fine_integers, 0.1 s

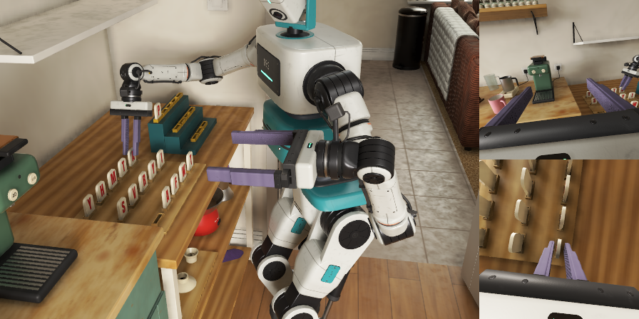R 533 -279 59, 15 32 -94, 90 -44 0, 24. L 363 452 366, 85 -52 -7, -52 -85 5, 128. Base. Camera 529 1238 760, -21 -87 -45, -97 25 -3
53272,-27880,5929,-24749,-15365,-4501,2379,36325,45249,36564,19792,-5020,18186,12800,0,0,0

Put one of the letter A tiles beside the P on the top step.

53271,-27881,5129,-24739,-15374,-4515,2379,36321,45232,36575,19793,-5023,18187,12800,-2,1,1
